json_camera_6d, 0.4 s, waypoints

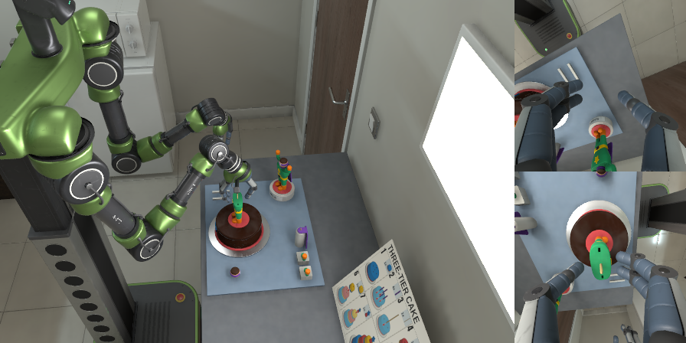R -66 82 1513, -3 68 73, -100 4 -7, 45, tips 0 -32 146, 12 31 146, -12 31 146. L -132 -96 1740, -1 69 72, 43 -65 63, 50, tips 0 34 146, 12 -33 147, -12 -33 147. Base. Camera 1370, 0 -69 -72
{"right": {"position": [-0.066, 0.082, 1.513], "rotation": [0.081, 0.729, -0.680, -0.996, 0.041, -0.075], "gripper": 0.045, "thumb": [0.000, -0.032, 0.146], "index": [0.012, 0.031, 0.146], "middle": [-0.012, 0.031, 0.146]}, "left": {"position": [-0.132, -0.096, 1.740], "rotation": [-0.902, -0.317, 0.294, 0.432, -0.648, 0.627], "gripper": 0.050, "thumb": [0.000, 0.034, 0.146], "index": [0.012, -0.033, 0.147], "middle": [-0.012, -0.033, 0.147]}, "base": [0.000, 0.000, 0.000]}

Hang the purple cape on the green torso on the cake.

{"right": {"position": [-0.041, 0.152, 1.434], "rotation": [-0.131, 0.726, -0.675, -0.991, -0.106, 0.078], "gripper": 0.045, "thumb": [0.000, -0.032, 0.146], "index": [0.012, 0.031, 0.146], "middle": [-0.012, 0.031, 0.146]}, "left": {"position": [-0.095, -0.051, 1.703], "rotation": [-0.979, 0.201, 0.022, -0.124, -0.684, 0.719], "gripper": 0.052, "thumb": [0.000, 0.035, 0.146], "index": [0.012, -0.034, 0.147], "middle": [-0.012, -0.034, 0.147]}, "base": [0.000, 0.000, 0.000]}
